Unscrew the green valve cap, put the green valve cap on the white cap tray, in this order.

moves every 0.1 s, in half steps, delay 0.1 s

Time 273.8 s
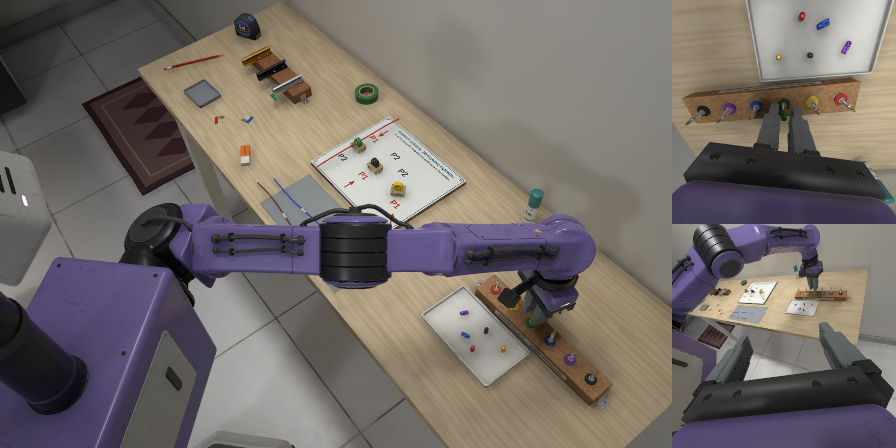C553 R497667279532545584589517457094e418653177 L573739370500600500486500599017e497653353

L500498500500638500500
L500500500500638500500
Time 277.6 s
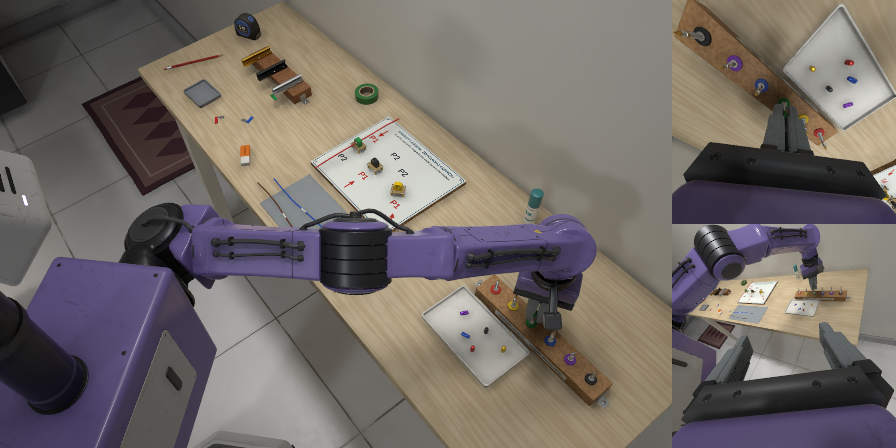C553 R497667279532545584589517457094e418653177 L573738370500600500402500519007e496655350

L500498500500360500500
L500498500501360498500
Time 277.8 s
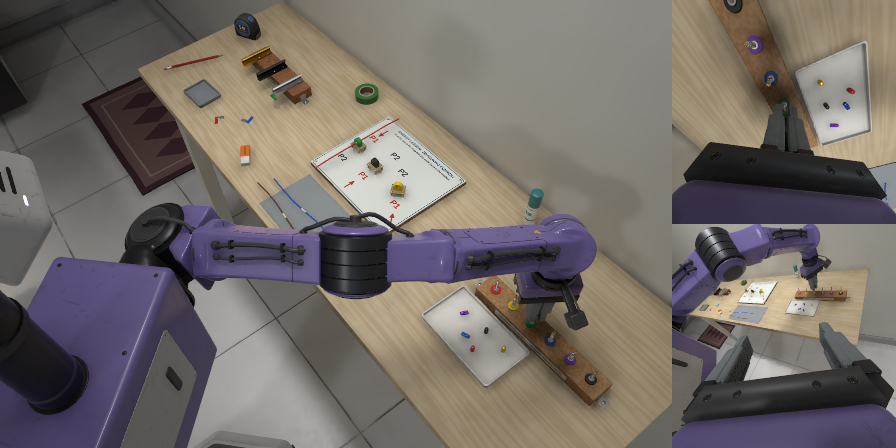C553 R497667280532545584589517457094e418653177 L573738370500600500401499489007e496655350

L500498500501358498500
L500498500500358500500e498508492
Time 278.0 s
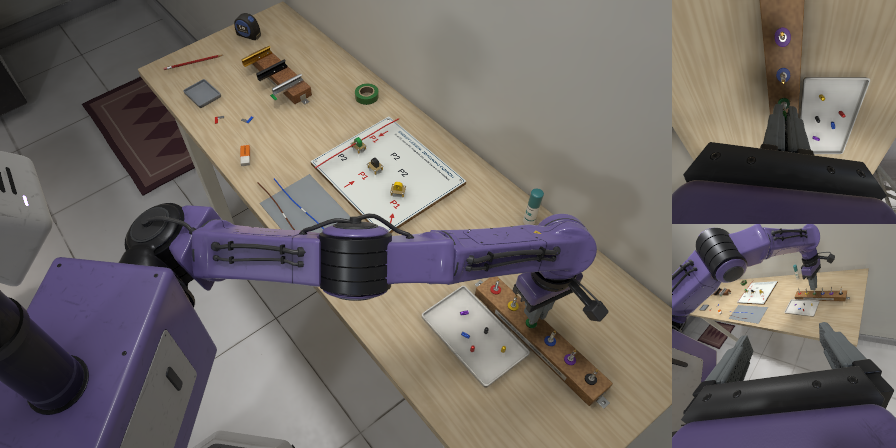C553 R497667279532545584589517457094e418653177 L573738370500600500419500442007e496655349

L500498500500366500500
L500498500500404500500
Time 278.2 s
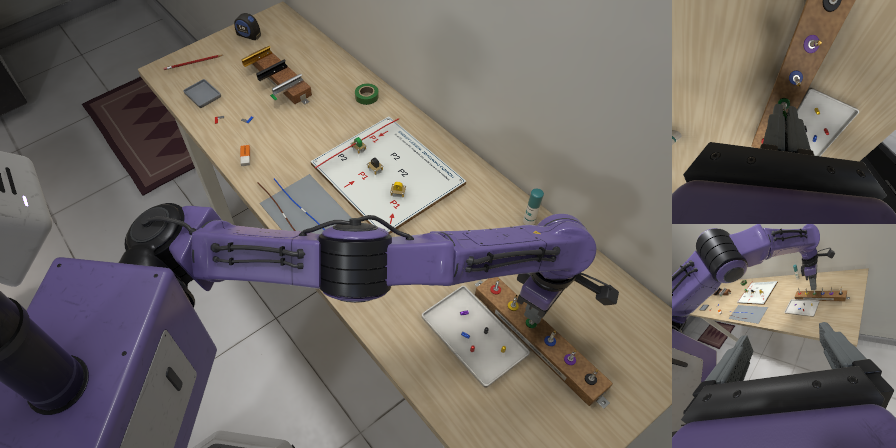C553 R497667279532545584589517457094e418653177 L573738370500600500440500420007e496656349

hold
hold
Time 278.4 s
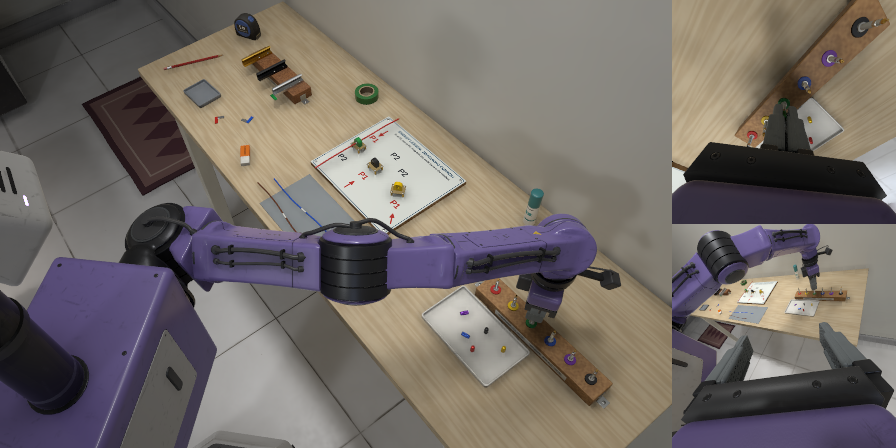C553 R497667279532545584589517457094e418653177 L573738370500600500465500406007e496656348

hold
hold
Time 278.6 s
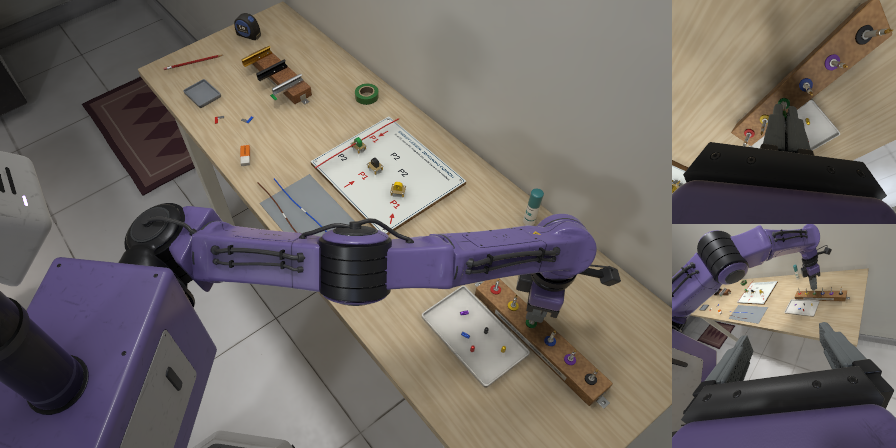C553 R497667279532545584589517457094e418653177 L573738370500600500469500405007e496657348

hold
L500500500500546500510
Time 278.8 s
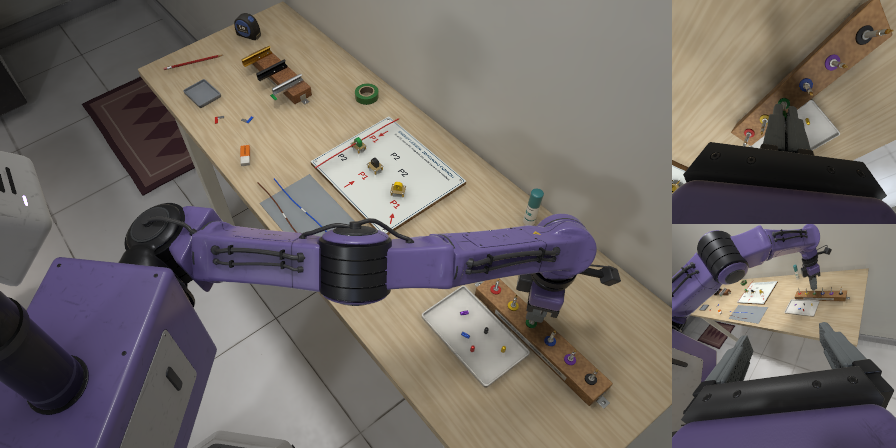C553 R497667279532545584589517457094e418653177 L573738370500600500469500405007e496657348

L500500500500592500500
L500500500500628500500
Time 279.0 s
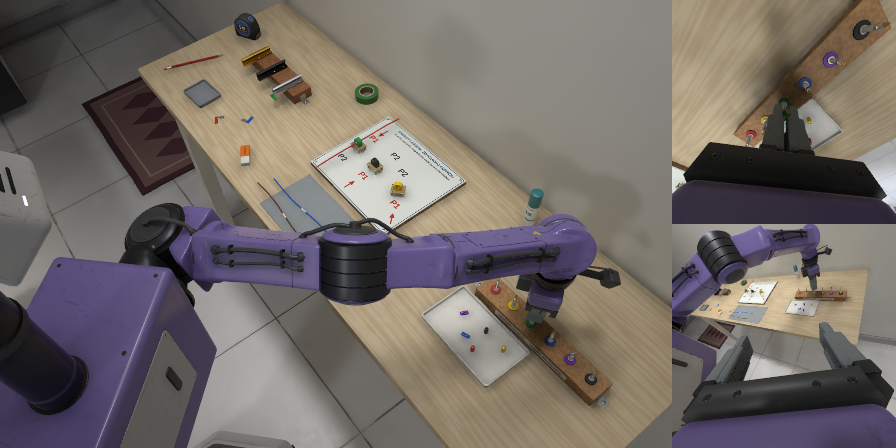C553 R497667279532545584589517457094e418653177 L573738370500600500449500414017e496656349

L500500500500638500500e499496502
L499500502500642500500
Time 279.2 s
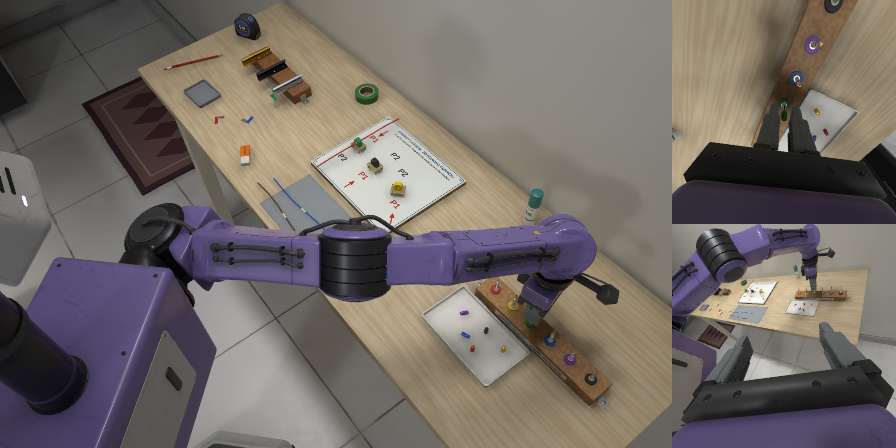C553 R497667279532545584589517457094e418653177 L573738370500600500426500432017e496656349

L499500502500642500500
L500502500500642500500
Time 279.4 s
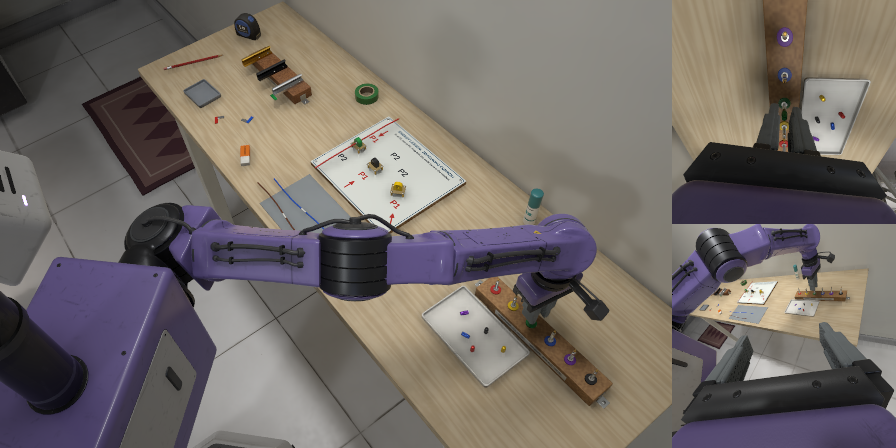C553 R497667279532545584589517457094e418653177 L573738370500600500403500477017e496655350

L500500500500642500500e499496504
L500500500500644500500
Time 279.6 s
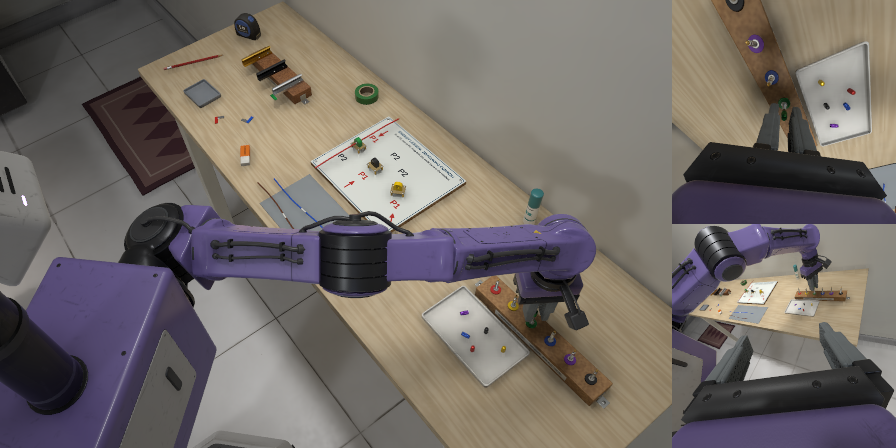C553 R497667279532545584589517457094e418653177 L573738370500600500400500508017e496655350

L500498500500644500500
L500500500500644500500
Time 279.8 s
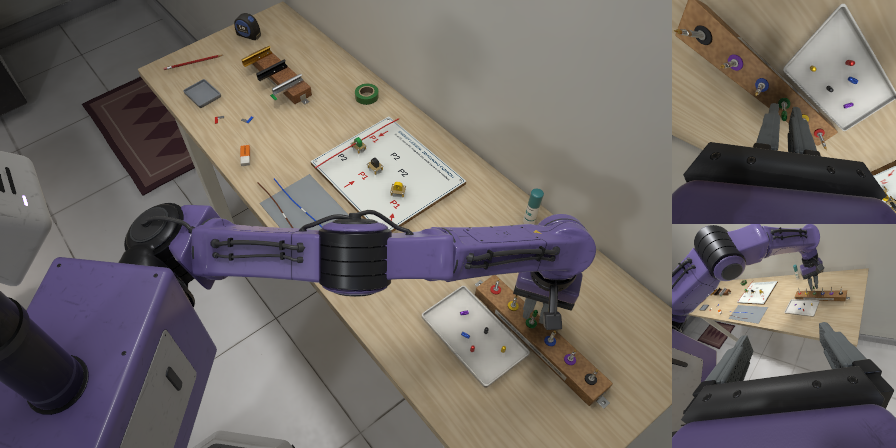C553 R497667279532545584589517457094e418654177 L573738370500600500418500557017e496654351

L498500499500642500500e499494504
L499500502500642500500
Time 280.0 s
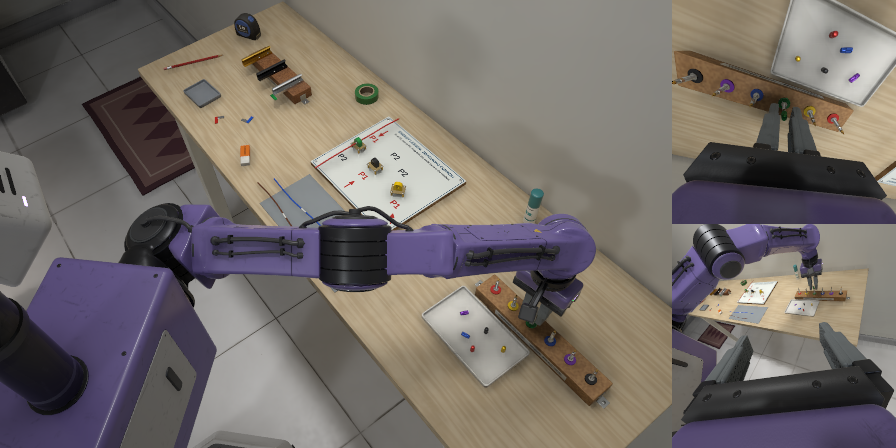C553 R497667279532545584589517457094e418653177 L573738370500600500448500585017e496653352

L499500502500642500500
L500500500502642501500
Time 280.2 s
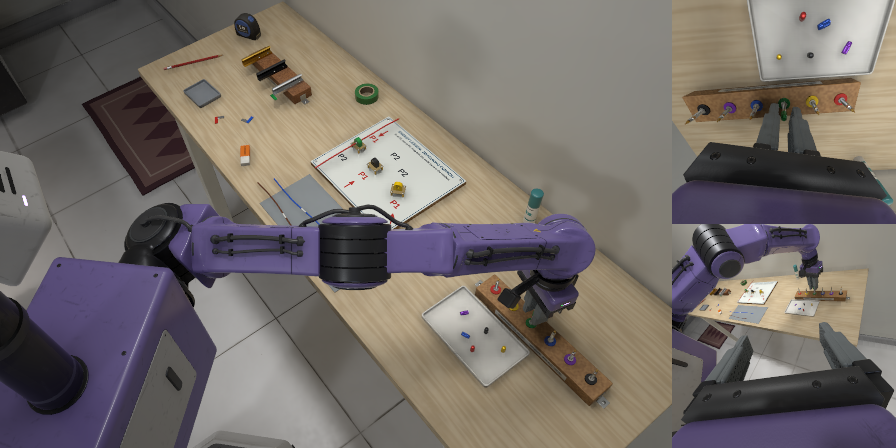C553 R497667279532545584589517457094e418653177 L573738370500600500486500599017e496653352

L500500500502644501500e499494509
L500498500500644500500
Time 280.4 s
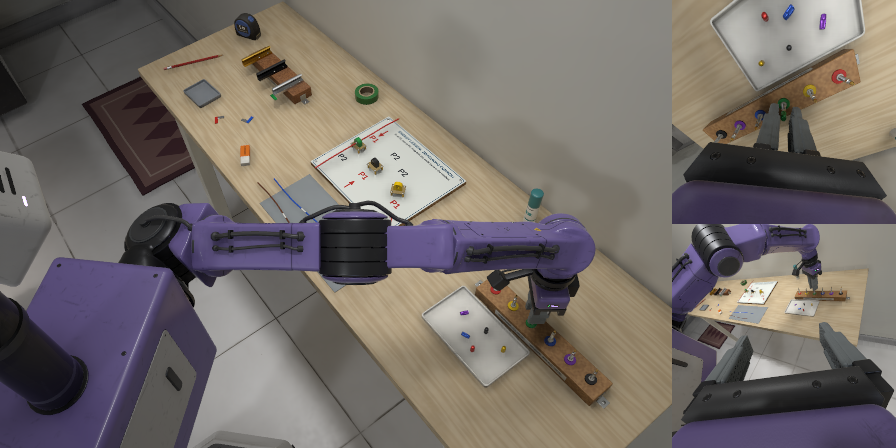C553 R497667279532545584589517457094e418653177 L573738370500600500527500596017e497652353

L500500500500644500500
L500500500500642500500e497492508
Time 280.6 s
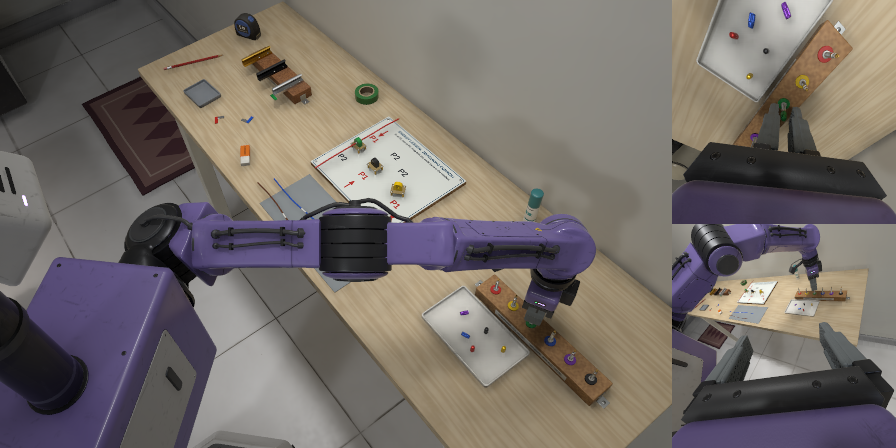C553 R497667279532545584589517457094e418653177 L573738370500600500556500583017e497652354

L500500500500642500500
L500498500500642500500
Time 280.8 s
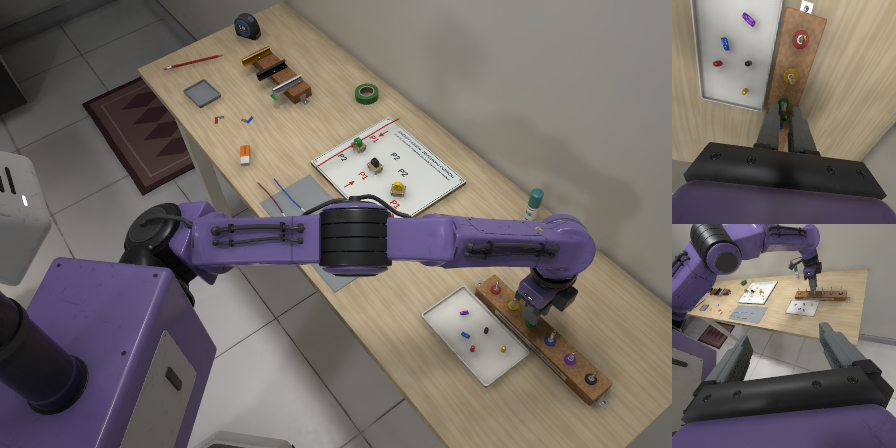C553 R497667279532545584589517457094e418653177 L573739370500600500584500554017e497651355

L500498500500642500500
L500498500500642500500e498492511
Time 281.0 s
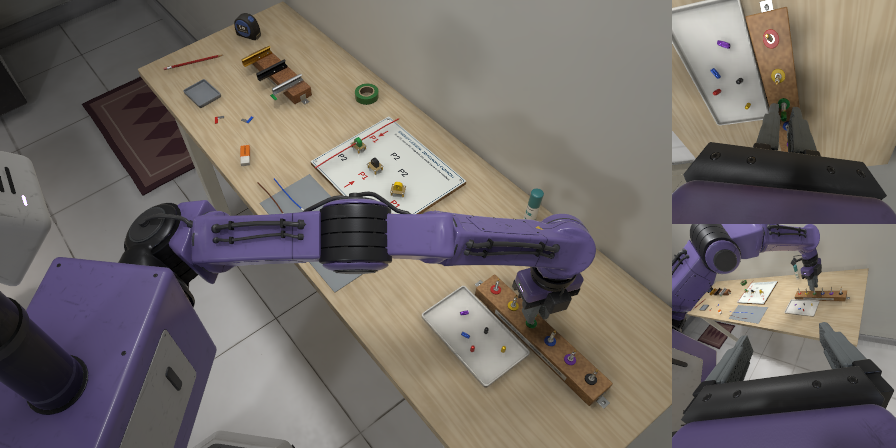C553 R497667279532545584589517457094e418653177 L573738370500600500599500515017e497651356

L500500500501644498500
L500500500500644500500
